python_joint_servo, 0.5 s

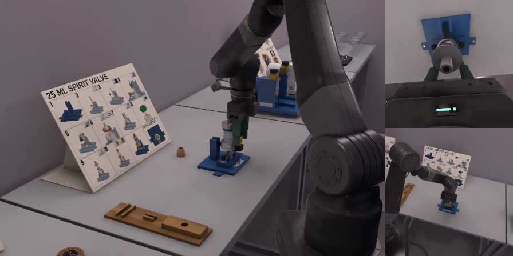R joints 60 37 93 0 50 -33, 236 -434 95, 0 0 -100, -45 -89 0, 48. Torso joints 455. Base. Camera 350 811 578, 2 -94 -34, -100 -2 0
arm.servo_j([1.046, 0.644, 1.624, 0.003, 0.872, -0.581])
arm.gripper.move(0.048)
torso.move(0.455)
base.move(0.000, 0.000, 0.000)

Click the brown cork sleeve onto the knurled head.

arm.servo_j([1.046, 0.598, 1.606, 0.003, 0.934, -0.581])
arm.gripper.move(0.044)
